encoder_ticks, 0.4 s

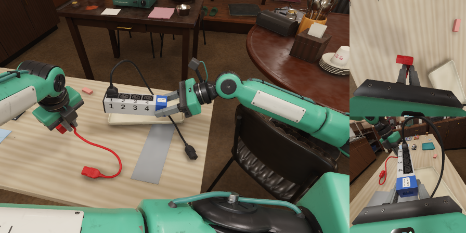R joints 70 -19 -74 69 92 -41 149, 443 448 109, -21 90 -39, 97 23 1, 45. L joints 45 120 -59 111 97 -61 66, 346 695 75, 21 15 -97, 91 -39 13, 9. Torso joints 481. Camera -14 297 552, 69 16 -71, 22 -98 0
2842,1828,1205,2836,3097,1580,3739,45,2558,3413,1372,3308,3157,1358,2796,9,481

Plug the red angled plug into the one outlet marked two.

2839,1828,1207,2836,3099,1583,3735,35,2745,3475,1280,3314,3427,1373,2528,0,481
